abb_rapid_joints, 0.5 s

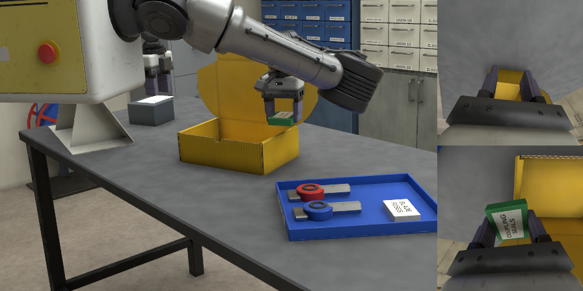R joints 39 53 -45 111 64 -100 47, 462 -319 133, 0 -1 -100, 7 100 -1, 59. L joints 77 24 -85 91 78 -90 -38, 543 68 181, 0 0 -100, 97 -26 0, 42. Torso joints 383. Base. Camera -908 -695 484, 89 36 -28, 36 -93 -7
T_ROB_R: MoveAbsJ [39.0,53.3,-45.5,110.7,63.6,-99.8,47.5], vmax, fine, tool0;
T_ROB_R: g_MoveTo 58.9;
T_ROB_L: MoveAbsJ [76.5,23.6,-84.7,91.0,77.7,-89.8,-38.1], vmax, fine, tool0;
T_ROB_L: g_MoveTo 42.5;
Set_torso [382.7];
Set_base [0.0,0.0,0.0];

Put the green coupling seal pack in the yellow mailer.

T_ROB_R: MoveAbsJ [45.9,35.3,-55.0,102.1,56.8,-101.7,66.9], vmax, fine, tool0;
T_ROB_R: g_MoveTo 56.1;
T_ROB_L: MoveAbsJ [76.5,23.7,-84.7,91.1,77.7,-89.8,-38.1], vmax, fine, tool0;
